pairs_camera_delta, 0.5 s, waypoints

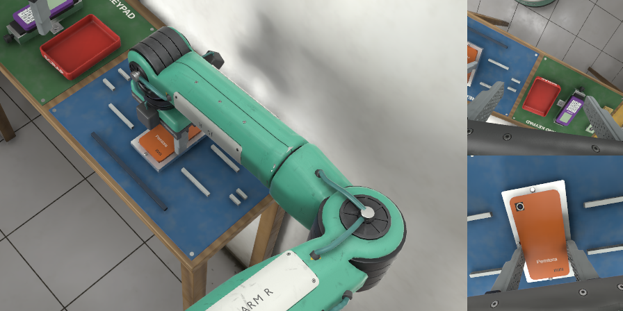R -114 -37 1041, -5 48 87, 69 65 -32, 57. L -327 -216 890, -6 49 87, -87 -44 19, 110. Camera 919, 6 -49 -87

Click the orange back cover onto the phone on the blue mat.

R: position x=+0 y=+3 z=+6 rotation rx=-0.1 ry=+0.0 rz=+0.0 grip=-7 | L: position x=+0 y=+0 z=+0
